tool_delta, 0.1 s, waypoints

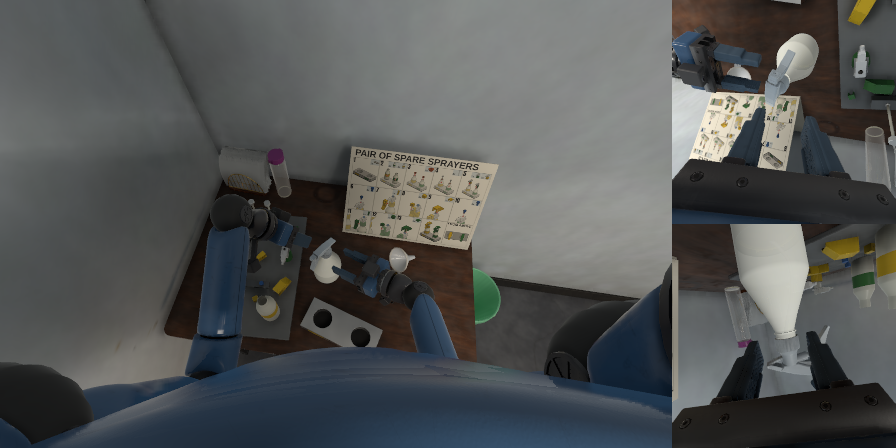R 19 836 330, -82 27 51, -53 0 -85, 50. L -94 716 345, 45 87 20, -80 29 52, 42. Base. Camera 990, 0 88 47, 100 0 0

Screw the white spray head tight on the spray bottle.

R533505488504506501538 L494493504492503456500 B500500500
